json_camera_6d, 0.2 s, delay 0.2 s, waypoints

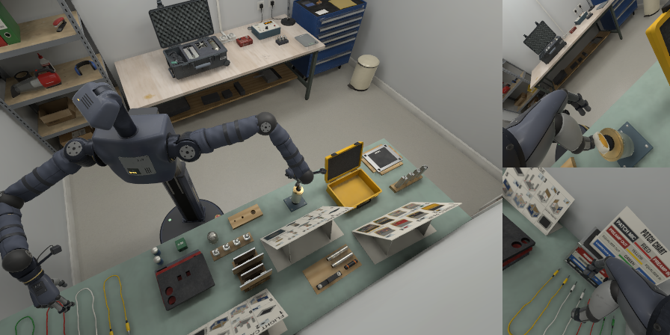R -693 479 943, 3 57 82, 58 66 -48, 71, tips 15 4 125, 23 89 126, 7 90 126, -10 40 66, -21 39 59. L 236 65 1354, 2 57 82, 26 79 -55, 46, tips 11 -14 124, 24 -76 125, 6 -75 125, -10 -40 66, -22 -39 60. Base. Camera 2153, -3 -57 -82
{"right": {"position": [-0.693, 0.479, 0.943], "rotation": [0.815, -0.489, 0.311, 0.579, 0.660, -0.478], "gripper": 0.071, "thumb": [0.015, 0.004, 0.125], "index": [0.023, 0.089, 0.126], "middle": [0.007, 0.090, 0.126], "ring": [-0.010, 0.040, 0.066], "little": [-0.021, 0.039, 0.059]}, "left": {"position": [0.236, 0.065, 1.354], "rotation": [0.965, -0.226, 0.133, 0.261, 0.792, -0.553], "gripper": 0.046, "thumb": [0.011, -0.014, 0.124], "index": [0.024, -0.076, 0.125], "middle": [0.006, -0.075, 0.125], "ring": [-0.010, -0.040, 0.066], "little": [-0.022, -0.039, 0.060]}, "base": [0.000, 0.000, 0.000]}

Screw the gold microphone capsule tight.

{"right": {"position": [-0.692, 0.478, 0.942], "rotation": [0.815, -0.488, 0.313, 0.579, 0.660, -0.478], "gripper": 0.071, "thumb": [0.015, 0.004, 0.125], "index": [0.024, 0.089, 0.126], "middle": [0.007, 0.090, 0.126], "ring": [-0.010, 0.040, 0.066], "little": [-0.021, 0.039, 0.059]}, "left": {"position": [0.237, 0.063, 1.354], "rotation": [0.966, -0.224, 0.130, 0.258, 0.793, -0.552], "gripper": 0.039, "thumb": [0.015, -0.022, 0.124], "index": [0.024, -0.076, 0.125], "middle": [0.006, -0.075, 0.126], "ring": [-0.010, -0.041, 0.065], "little": [-0.021, -0.039, 0.059]}, "base": [0.000, 0.000, 0.000]}
